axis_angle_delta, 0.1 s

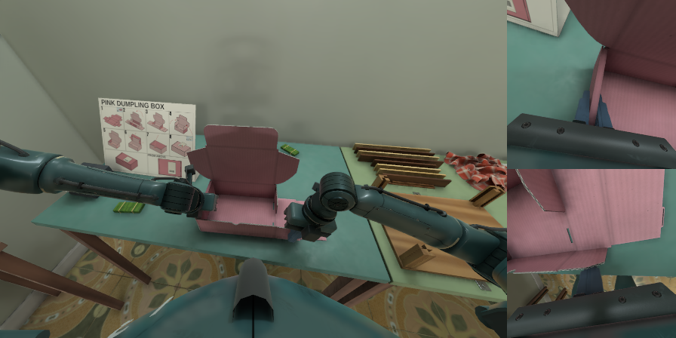R 336 -109 53, 3 27 -96, -9 -96 -27, 0. L 461 156 38, 54 -5 -84, -10 -100 0, 9. Base. Head 0 42. Camera 113 0 510, 74 0 -67, 0 -100 0

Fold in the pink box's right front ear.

right position: 3.4 0.5 -0.9; rotation: 0.06 1.00 -0.07 0.3; gripper: 0.0
left position: 0.0 0.0 -0.1; rotation: 0.91 0.36 0.21 0.1; gripper: 0.0
base: 0.0 0.0 0.0
head: -0.2 0.0
